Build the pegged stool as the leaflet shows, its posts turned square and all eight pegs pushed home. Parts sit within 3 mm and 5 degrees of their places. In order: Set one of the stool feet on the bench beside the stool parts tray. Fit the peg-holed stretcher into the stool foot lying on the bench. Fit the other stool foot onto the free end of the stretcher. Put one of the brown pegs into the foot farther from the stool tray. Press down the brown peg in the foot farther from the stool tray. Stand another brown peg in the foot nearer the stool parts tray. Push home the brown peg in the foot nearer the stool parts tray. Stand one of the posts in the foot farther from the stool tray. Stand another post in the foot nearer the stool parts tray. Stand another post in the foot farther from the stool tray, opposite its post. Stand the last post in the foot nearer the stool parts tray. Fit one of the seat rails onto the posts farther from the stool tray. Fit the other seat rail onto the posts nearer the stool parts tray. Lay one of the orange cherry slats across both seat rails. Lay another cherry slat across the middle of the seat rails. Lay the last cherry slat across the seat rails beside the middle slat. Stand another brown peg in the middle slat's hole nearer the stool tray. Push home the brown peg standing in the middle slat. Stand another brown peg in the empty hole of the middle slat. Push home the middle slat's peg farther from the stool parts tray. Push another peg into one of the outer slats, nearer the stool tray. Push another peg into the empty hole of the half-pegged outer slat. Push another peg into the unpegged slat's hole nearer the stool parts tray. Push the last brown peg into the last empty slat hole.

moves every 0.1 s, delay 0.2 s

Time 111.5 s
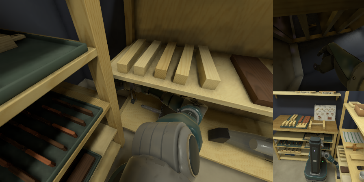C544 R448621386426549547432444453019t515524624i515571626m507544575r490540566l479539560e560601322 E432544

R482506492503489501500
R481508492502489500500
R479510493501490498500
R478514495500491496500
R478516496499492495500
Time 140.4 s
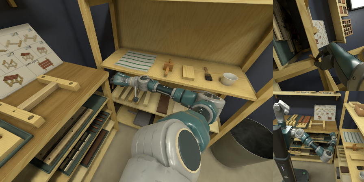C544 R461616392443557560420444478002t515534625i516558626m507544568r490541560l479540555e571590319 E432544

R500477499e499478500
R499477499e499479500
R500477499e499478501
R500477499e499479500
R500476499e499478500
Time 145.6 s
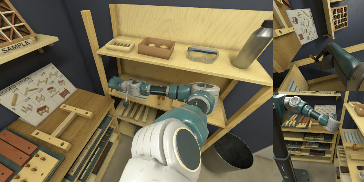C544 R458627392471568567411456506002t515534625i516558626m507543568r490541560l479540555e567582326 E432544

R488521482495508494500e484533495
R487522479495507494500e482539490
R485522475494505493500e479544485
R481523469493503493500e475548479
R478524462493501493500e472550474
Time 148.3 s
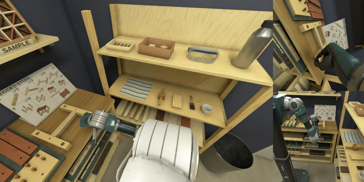C544 R431654338500589545400497506002t516534625i516558627m506543567r490541560l478540555e533632302 E432544

B507500500
B516501500
B527502501
B536503501
B544503501
B550504501
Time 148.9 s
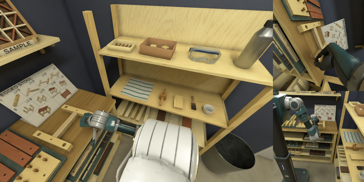C544 R430654338500589545400497506002t516534625i516558627m506543567r490541560l478540555e532632302 E432544

B555504501
B558504501
B559504501
B557505502
B555504502
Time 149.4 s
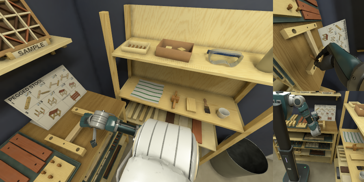C544 R431654338500589545400497506002t516534625i516558627m506543567r490541560l478540555e533632302 E432544

B551504501
B545503501
B538503501
B529502501
B520502500
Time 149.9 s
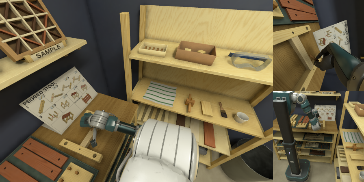C544 R431655338500589545400497506002t516534625i516558627m506543567r490541560l478540555e534632301 E432544

B510501500
hold
hold
hold
hold
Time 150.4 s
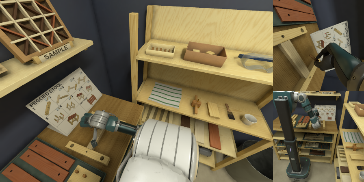C544 R432654338500589545400497506002t516534625i516558627m506543567r490541560l478540555e534632301 E432544

hold
hold
hold
hold
E503501
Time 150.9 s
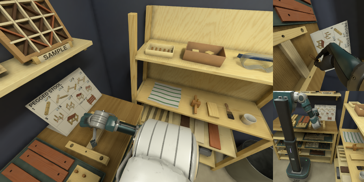C544 R431654338500589545400497506002t516534625i516558627m506543567r490541560l478540555e533632302 E432544

E520505
E549512
E585520
E618528
E642533
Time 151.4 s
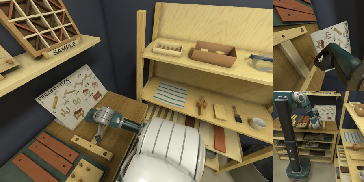C545 R442654344504589545401497516002t516534625i516558627m506543567r490541560l478540555e540631298 E438545

E653536
E650536
E634532
E606525
E569516
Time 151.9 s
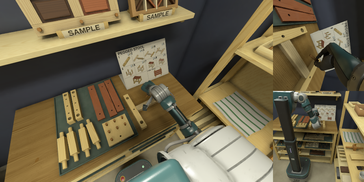C555 R530651356532589531435497576002t516534625i516558627m506543567r490541560l478540555e575628257 E478555

hold
hold
hold
hold
hold
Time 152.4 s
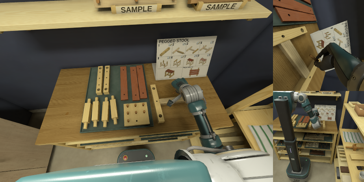C559 R566650342540589520461497592002t516534625i516558627m506543567r490541560l478540555e579627234 E496559

hold
R499500500501502502500
R498500501502505504500
R498501503503509506500
R497502505504511508500
R497504507504513509500
R496506509504514509500
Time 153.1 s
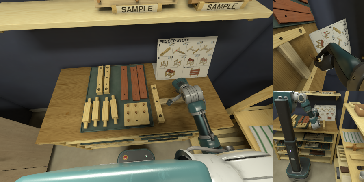C559 R566650343537591519468493594002t516534625i516558627m506543567r490541560l478540555e575628234 E496559

R494512516501514507500
R492518522497513504500
R490524526492508499500
R490526524490503495500
R494524517492501495500
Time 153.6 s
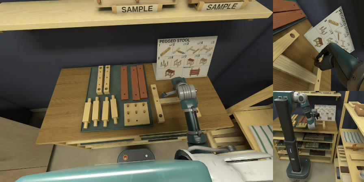C559 R564655350529595514491488599002t516534625i516558627m506543567r490541560l478540555e563633240 E496559

R496520508495500497500t500508498l501500500
R498511501t500507498
hold
hold
hold
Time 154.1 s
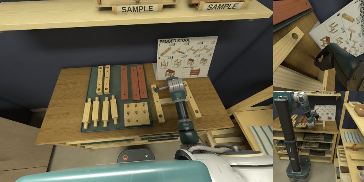C559 R561666356534594501494501600002t515534625i516558627m506543567r490541560l479540555e558634250 E496559

hold
R500505499
R500510498
R500513497
R500512498
R500511498
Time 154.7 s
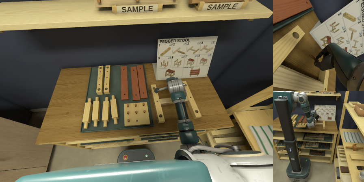C559 R561668356534594502494500600002t515534625i516558627m506543567r490541560l479540555e558634250 E496559

R500510498
R500506498
hold
hold
hold
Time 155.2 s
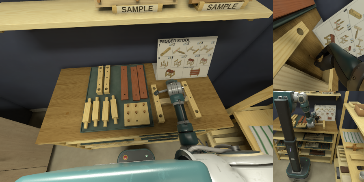C559 R562674356534594502494500600002t515534625i516558627m506543567r490541560l479540555e557634249 E496559

R499501500
R499502500
R499503499
R499503499
R499503499
R499503499
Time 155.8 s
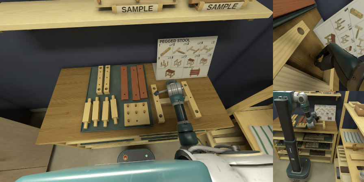C559 R562675356534594502494500600002t515534625i516558627m506543567r490541560l479540555e557634249 E496559

R499503499
R499504499
R499503499
R499499499
hold
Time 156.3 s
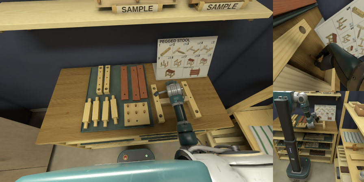C559 R562677356534594502494500600002t515534625i516558627m506543567r490541560l479540555e557634249 E496559

hold
hold
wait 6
R499499499t501503499i501497499
Rt499500500i500499500
Rt500499500i500501500
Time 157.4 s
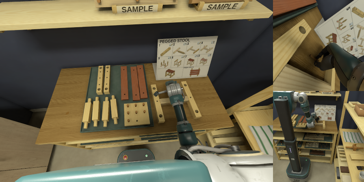C559 R562676356534594502494500600002t515534625i516558627m506543567r490541560l479540555e557634248 E496559

Rt500498500i500502500
Rt500498500
Rt500497500i499503500
Rt500493500i499509499m500500502r500500502l500500502
Rt500495500i499507499m500500505
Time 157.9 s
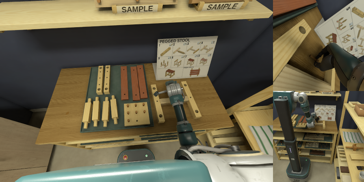C559 R562676356534594502494500600006t515531625i516560627m506544567r490541560l479540555e557634248 E496559

Rt500498500m500500505l500500503
Ri500501500m500499503r500500502
R499493499i500499500m500500502l500500502
R499484499r500500502
R500476499500501503500r500500502
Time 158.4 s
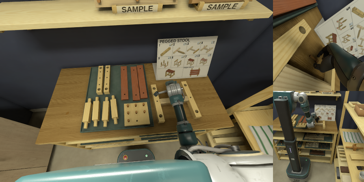C559 R562676356534594502494500600014t515527625i515568626m506543572r490541562l479540557e557634248 E496559

R502474499500501509500l500499501
R503479499499500514500m500500501r500499501
R503488499499500518500r500499501
R503495499499500520500
R503497498499500521500l501500500
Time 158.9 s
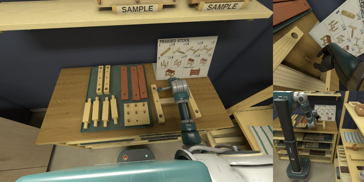C559 R562667356524597502495500600013t515527625i515567626m506543574r490541565l478539559e560633250 E496559

R504497498498500520500
R504497498498500520500
R504498499498500520500
R503498499499500520500
R503500499499501517500
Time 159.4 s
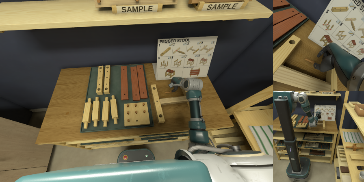C559 R563665355489599499494500600013t515527625i515567626m506543574r490540566l479539559e565632251 E496559

R502503499500501512500
R501504499500500507500
R500502499500500503500
hold
hold
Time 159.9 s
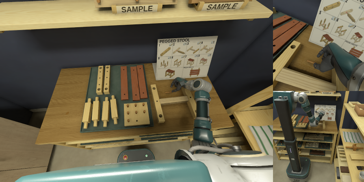C559 R563666355464593498494500600013t515527625i515567626m506543574r490540566l479539559e566631252 E496559

R499500498500500500500
hold
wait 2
R499505499t500496500i500504500
R499510499500499499500
R498513498501499498500
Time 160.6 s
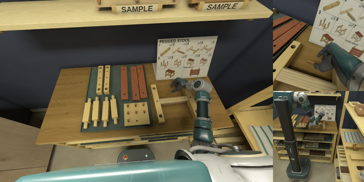C559 R563666355463593498495500600013t515527625i515567626m506543574r490540566l479539559e567631252 E496559

R499512498
R499513497501500498500
R499511499501499498500
R498507499
hold
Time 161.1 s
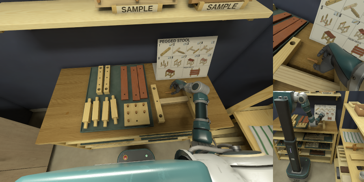C559 R563672355465594499494499600019t515523625i515570626m506543574r490540566l479539559e566631251 E496559

hold
hold
R499500499
R499501499
R499503499e496501502
R499503499
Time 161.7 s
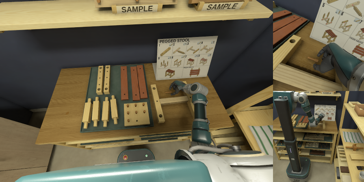C559 R563674355466594499493499600019t515523625i515570626m506543574r490540566l479539559e565631251 E496559

R499503499
R500502499
R500503499
R500503499
R499503499
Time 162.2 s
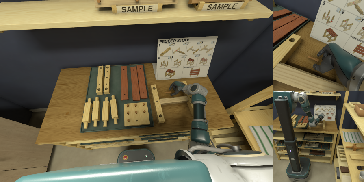C559 R563676355466594499493499600019t515523625i515570626m506543574r490540566l479539559e564632251 E496559

R499499499
hold
hold
hold
hold
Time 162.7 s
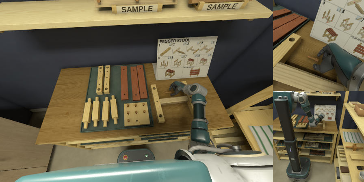C559 R563676355466594499493499600019t515523625i515570626m506543574r490540566l479539559e564632251 E496559

hold
R499500499
R499501499t500505500i500496500
R499501499t500507500i500493500
hold
Rt500507499i500493499
Rt499506499i500493499
Rt499506500
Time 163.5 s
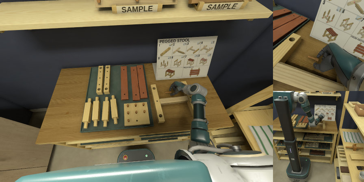C559 R563676355466594499493499600012t516527625i515564626m506543574r490540566l479539559e564632252 E496559

Rt499504500i500496500
Rt499505500i500496501
Rt499502499i500498500
Rt500506498i501496498m500500499
Rt500510497i502493496m500500497r500500497l500500498
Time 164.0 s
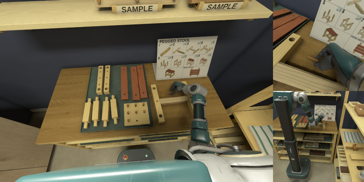C559 R563676355466594499493499600004t516532625i516558626m506543574r490540566l479539559e564632252 E496559

Ri501493497
Rm500500497r500500497l501500497
Rm500500497r500500497
Rm500500497l501501498
Rm500500497r500500497l500500498
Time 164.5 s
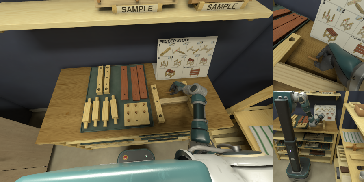C559 R563677355466594499493499600003t516533624i516558625m507543571r490540563l479539557e564632252 E496559

hold
Rm500500497r500500497l500500498
R499495499
R499484499
R498472498501499499500t500507498i501494498m500501498r499501499l500501499
R495465496503498499500t500504499i500496499m500501499r499502500
R490467491505495497500m500500501r499502501l500501501
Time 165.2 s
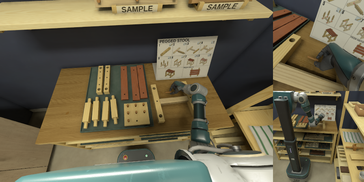C559 R563674355466594499493499600003t515533624i516558625m507544566r491540558l479540553e565632251 E496559

R485475486509491495500i501496499r500501502
R481483482511487492500m500499502
R480487481512486492500
R480488481512486492500
R480488481513486492500
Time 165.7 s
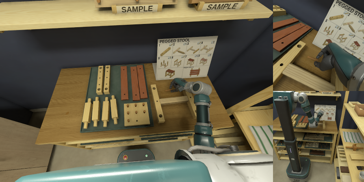C559 R559661351473596506481489598003t515533624i516558625m507544566r490542559l478541554e567632244 E496559

R480489481513486492500e501499475
R480489480512486492500e501498476
R481489480512487492500
R481488481513486492500
R481489481513486492500
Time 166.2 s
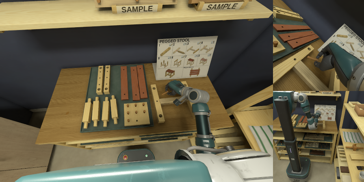C559 R550655342484596522456473586003t515533624i516559625m507543567r490542560l478541554e567632232 E496559

R480489480512486492500
R480490480512487492500t501504499m500500501r500499501l501499501
R480491480512487492500
R480492481512486492500e509492480
R480493481512486492500
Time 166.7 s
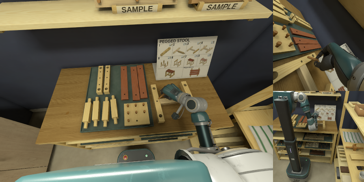C559 R541650334491591540433465566003t515533624i516559625m507543567r490542560l479541554e571629221 E496559

R480494480513486493500
R480496480513487492500
R480498480512487492500
R479499480512487492500
R479501480512486492500e514487488
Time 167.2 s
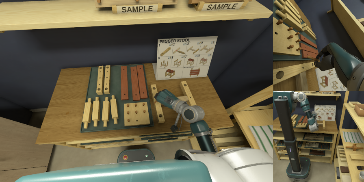C559 R531646325492582557416464540003t516533624i516559625m507543568r490541561l479540555e576624211 E496559

R479502480513486492500
R478504480513486492500
R478507479512487492500
R477510479512487491500
R476512479513487491500
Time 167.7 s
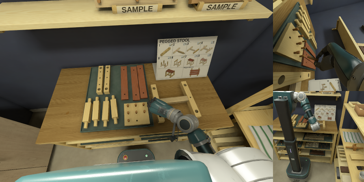C559 R521646316488569571405472512003t516533624i516559625m507543568r490541561l479540555e582618206 E496559

R476514479513486491500e514491503
R477515479512486492500e514493506
R477515479512487492500e513494508
R478515480512488492500e512496511
R481516483510489493500e510497512
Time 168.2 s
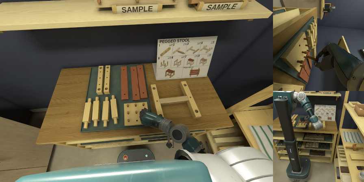C559 R510652306480555581402487485003t516533624i516559625m507543568r490541561l479540555e588613206 E496559

R486516489507492495500e509499513
R492512494504495497500
R496506497
hold
R498500500500500500500
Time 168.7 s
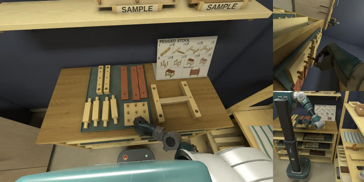C559 R501659299472544585405501469003t516533624i516559625m507543568r490541561l479540555e592613211 E496559

hold
R499500500
hold
hold
hold
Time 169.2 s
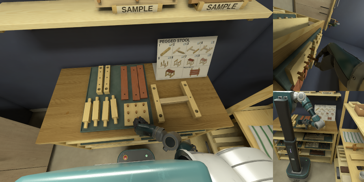C559 R501659299472544585405501468003t516533624i516559625m507543568r490541561l479540555e592613211 E496559

hold
hold
R498500501
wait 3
R496501501502500501500
R494503502504500502500
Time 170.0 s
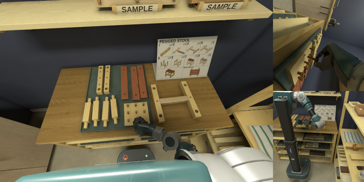C559 R501659299472544585405501468003t516533624i516559625m507543568r490541561l479540555e592613211 E496559

R493506503504500502500e519494534
R497509502503500501500e523491542
R500507501e518491532
R501504500e508494515
Re502497504
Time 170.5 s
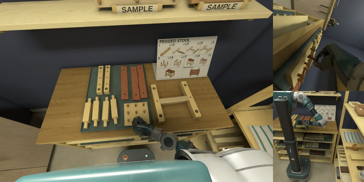C559 R499662300471539587405500468003t516533624i516558625m507543568r490541561l479540555e597611222 E496559

R497499499500500500500
R498499499
hold
hold
hold
hold
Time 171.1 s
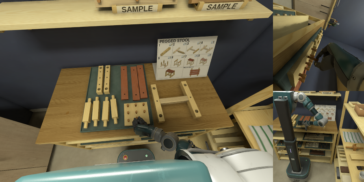C559 R500662300471539587405500469003t516533624i516558625m507543568r490541561l479540555e599610225 E496559

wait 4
R498501499
R498502499
R499503499
R499503499
hold
hold
R499500500
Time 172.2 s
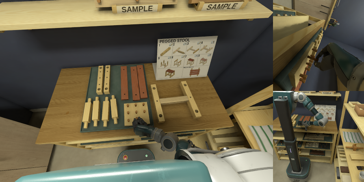C559 R499663300471539587405500469003t516533624i516558625m507543568r490541561l479540555e600610227 E496559

hold
hold
hold
R498501499
R498503499
R499505500
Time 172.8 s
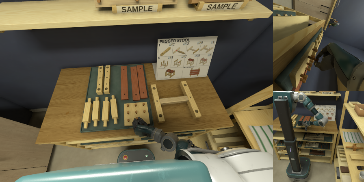C559 R499664300471539587405500469003t516533624i516558625m507543568r490541561l479540555e600610227 E496559

R499505500
R499504500
R498505499
R499504500
R499504500
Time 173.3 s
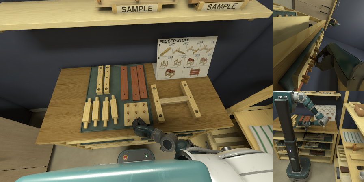C559 R499666300471539587405500469003t516533624i516558625m507543568r490541561l479540555e601610230 E496559

hold
hold
hold
Rt501503499i500496499
Rt500501500i500499500
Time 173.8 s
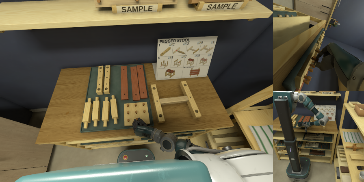C559 R499667300471539587405500469003t516533624i516558625m507543568r490541561l479540555e601610232 E496559

Rt500499500i500501500
Rt500499500i500501500
Rt500498500i500502500
Rt500497500i500503500
Rt500496500i500504500
